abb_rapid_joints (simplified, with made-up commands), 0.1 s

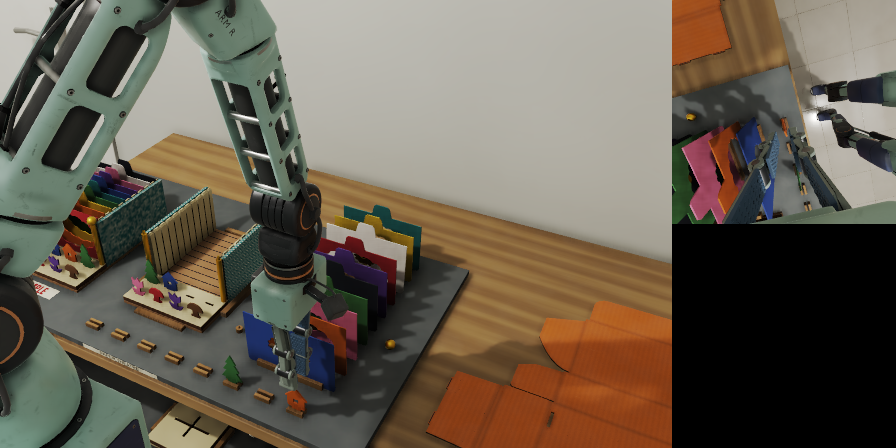R joints 34 33 13 132 -23 17 90, 351 -132 901, 0 0 -100, -100 1 0, 20. Torso joints 446. Base. Camera -228 -503 1620, 73 38 -56, 46 -89 0
MoveAbsJ [33.9,32.6,12.6,132.4,-23.3,17.1,89.6], v10, fine, tool0;
g_MoveTo 20.0;
Set_torso [446.2];
Set_base [0.0,0.0,0.0];

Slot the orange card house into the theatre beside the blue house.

MoveAbsJ [32.0,34.2,10.6,132.3,-24.1,15.1,90.7], v150, fine, tool0;
